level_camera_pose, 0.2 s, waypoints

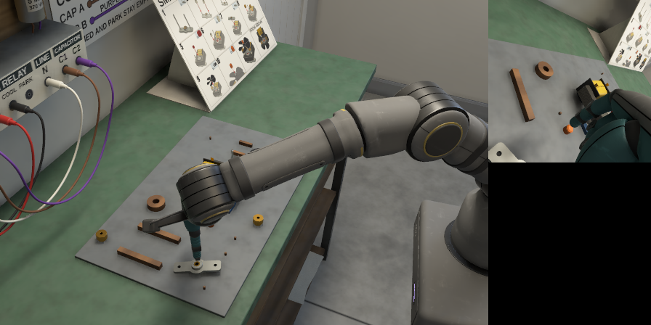R -60 656 611, 0 100 0, -12 0 99, 52, tips 13 -6 104, 13 82 105, 5 36 62. Base. Camera 1608, 2 63 77, 100 -3 0
R485664403500600500488500599052t500500500i500500500m500500500 B500500500

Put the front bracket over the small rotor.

R485671403500600500489500599036t500513488i500489488m500500499
